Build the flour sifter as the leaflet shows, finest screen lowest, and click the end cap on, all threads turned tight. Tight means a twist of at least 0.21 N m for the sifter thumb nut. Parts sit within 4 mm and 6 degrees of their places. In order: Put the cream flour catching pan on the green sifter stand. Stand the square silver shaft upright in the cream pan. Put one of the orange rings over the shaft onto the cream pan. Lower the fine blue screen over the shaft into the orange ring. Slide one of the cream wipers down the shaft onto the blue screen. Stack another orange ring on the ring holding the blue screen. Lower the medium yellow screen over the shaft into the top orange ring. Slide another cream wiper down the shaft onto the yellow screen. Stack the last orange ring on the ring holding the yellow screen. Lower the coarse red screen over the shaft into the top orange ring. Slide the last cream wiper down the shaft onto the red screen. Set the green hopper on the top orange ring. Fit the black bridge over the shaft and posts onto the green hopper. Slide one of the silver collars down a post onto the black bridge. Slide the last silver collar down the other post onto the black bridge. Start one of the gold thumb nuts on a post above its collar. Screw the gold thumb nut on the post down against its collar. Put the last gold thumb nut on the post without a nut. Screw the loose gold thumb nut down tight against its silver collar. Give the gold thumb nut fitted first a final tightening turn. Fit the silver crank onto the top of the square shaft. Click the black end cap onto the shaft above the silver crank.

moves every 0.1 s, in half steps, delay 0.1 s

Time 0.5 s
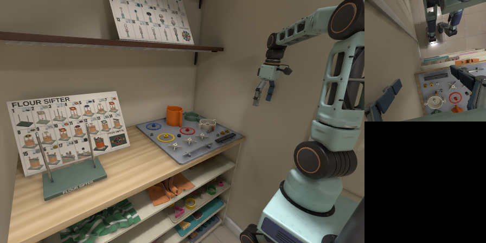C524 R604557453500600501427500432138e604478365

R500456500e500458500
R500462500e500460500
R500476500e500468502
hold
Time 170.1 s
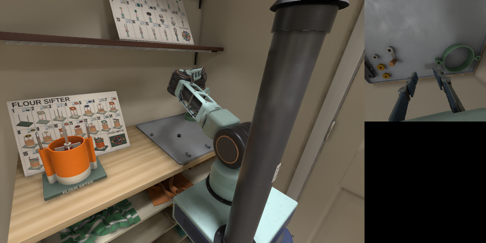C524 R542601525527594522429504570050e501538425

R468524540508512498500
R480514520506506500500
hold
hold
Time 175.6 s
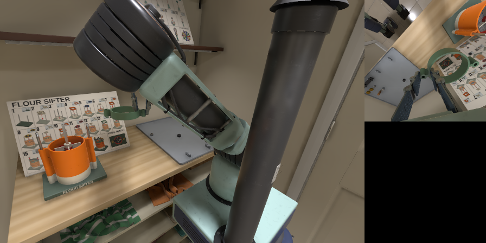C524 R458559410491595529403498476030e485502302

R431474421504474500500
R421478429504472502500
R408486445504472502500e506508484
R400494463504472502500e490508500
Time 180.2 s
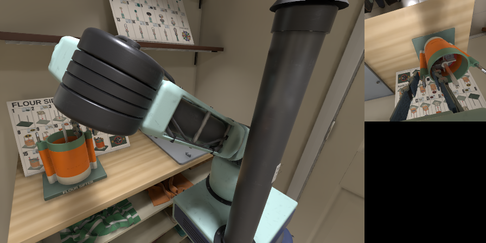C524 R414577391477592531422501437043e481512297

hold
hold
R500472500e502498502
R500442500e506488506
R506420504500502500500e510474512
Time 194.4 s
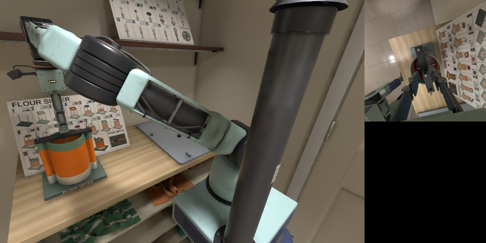C524 R402562382499600501438499578038e467511325

R554442496500494500500e528466480
R574468501500494500497e534470462
R582500517500494498497e534474464
R584520537500492498500e526480476
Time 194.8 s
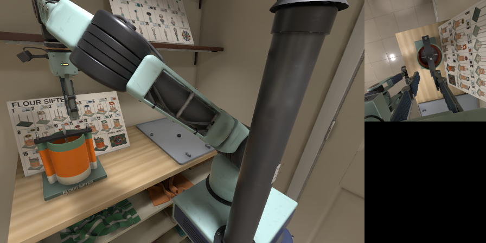C524 R416554382499600501435498576034e475504318

R580534555500490498500e514486492
R571542565500490498500e504492508
R563546573500492498500e494496522
R557548574500494498500e490498530
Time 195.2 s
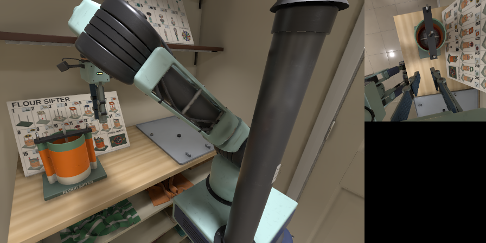C524 R430561394499600501430499571035e477501318

R557548574502492498500e488498534
R557548574502492498500e488500538
R555548576502492500500e486502546
R555548576502492500500e486502550
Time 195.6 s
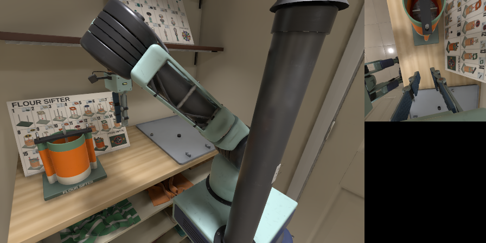C524 R445573413499600501425499567035e474501329

R555546574502492500500e486504554
R555546572502492500500e486506558
R555548574502492500500e485508564
R553546574502494500500e487510568
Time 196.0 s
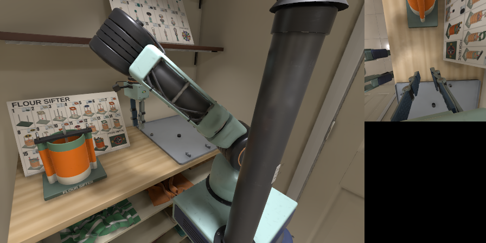C524 R456583427500600501422499562035e471502339

R553548576502494500500e489514572
R553548578502492500500e491518576
R545546580502492500500e493524582
R535546584502492500500e495530586
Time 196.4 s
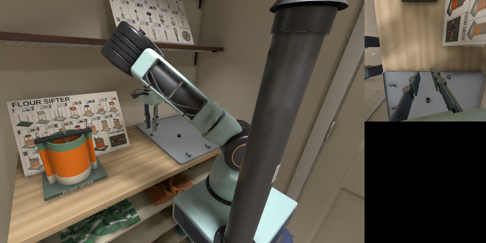C524 R469594446500600501418499557035e469506360

R515544590502490500500e495538588
R493540592502490500500
R467532584502492500500
R451526576502492500500
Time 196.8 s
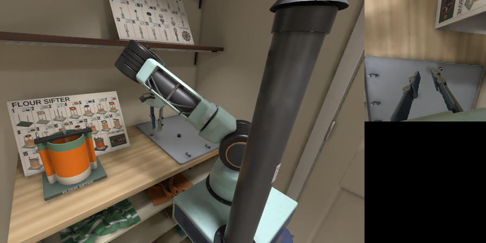C524 R468603466501600500414500551035e469516379

R456524556
R468524536502498502500
R482514516
Re496508500
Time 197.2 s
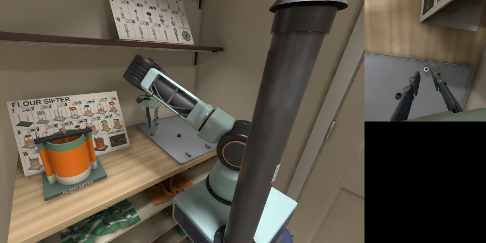C524 R462608474501600500413501549035e469522387

hold
hold
R500514500
R500528500
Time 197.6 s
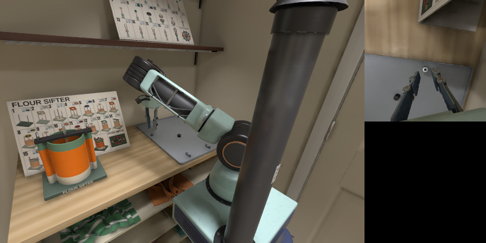C524 R461609474500600501413500549035e469524387

R498532500
R498530500
R500530500
R502526500
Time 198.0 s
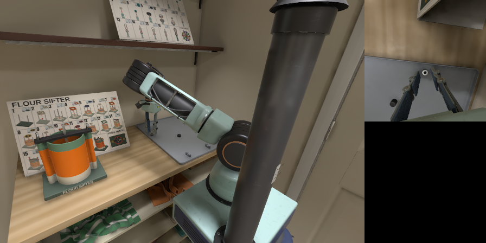C524 R461615474500600501413500549035e468526388

R502514500
R500504500
hold
R500500500500498500465
hold
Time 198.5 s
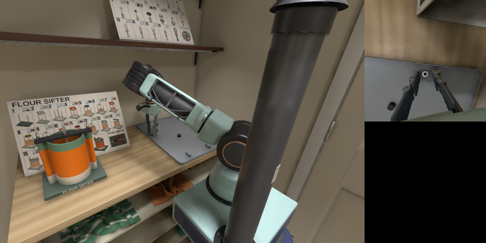C524 R461618474500600501413500549035e468527389

R500500500500500500500
hold
hold
hold
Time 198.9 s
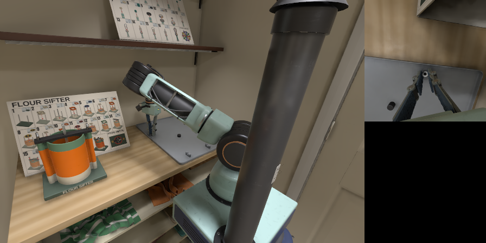C524 R461618474500600501413500549016e468527389

hold
hold
R502476498
R506452490500498500500e502476484
R522444470500492500500e500460466
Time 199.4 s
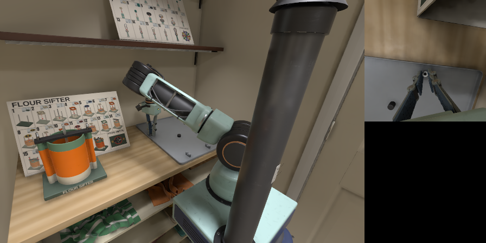C524 R462614474500600501412499548016e468524387

R538450450500484500500e502446450
R547458430500478500500e505438436
R543468418498476498500
R519466412498474498500
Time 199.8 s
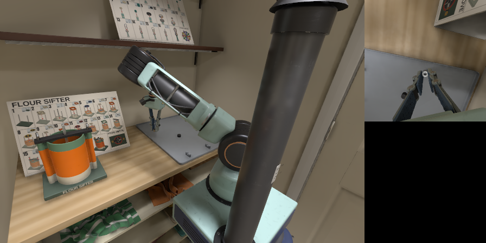C524 R470604462499600502407498537016e469511373

R495462408498472498500
R475458410498474496500e511458414
R461458414498474498500e511468418
R453460418498474498500
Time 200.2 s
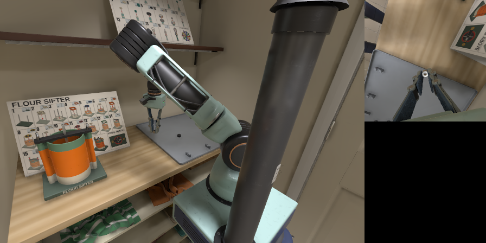C524 R467596442499600502402499518016e472501355

R449460420498476498500
R447458422498478500500
R445458424498476500500e522480438
R447460424500476500500e522486440
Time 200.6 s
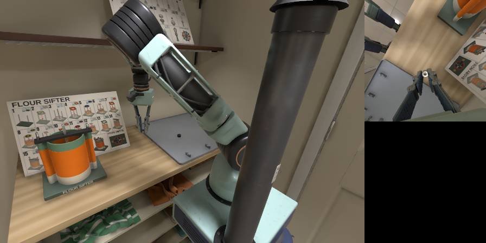C524 R456587425499600501400499500016e477495339

R447460422500476500500e524486446
R447458420498476500500e526486450
R447458422498476500500
R445460422498476500500
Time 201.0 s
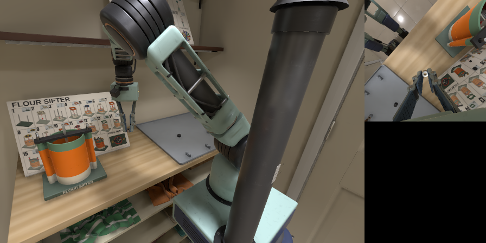C524 R444578407499600502402500481016e483492328

R447460424498478500500
R447458422498478500500e518496468
R447460424498476500500e512500472
R443462424500476500500e508502478
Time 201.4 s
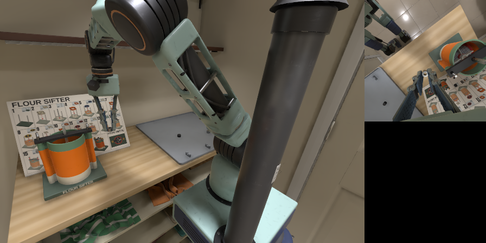C524 R432568390499600501407500464016e487490321

R439464428500476500500e500504486
R431468435498474500500e486512498
R420474443498472500500e472520508
R410484459498472502500e458530520
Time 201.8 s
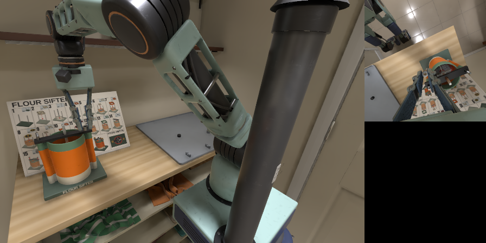C524 R419561377500600501414501449016e486492319

R402492471498472502500
R400500487498474502500
R406506499500478502500
R422508505500482502500
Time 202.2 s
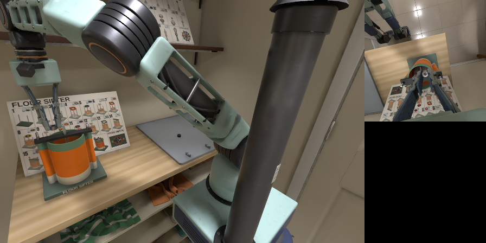C524 R396559370501600501428501431016e471504330

R444508506498488504500
R472504506498494504500
R490500502
hold
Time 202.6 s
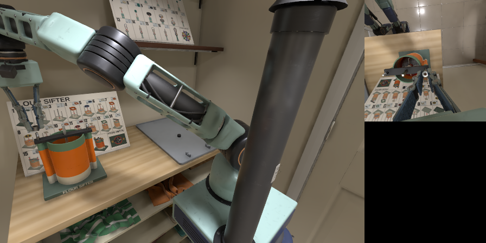C524 R387561371500600501434501425016e466509337

hold
hold
R500504502
R500510502
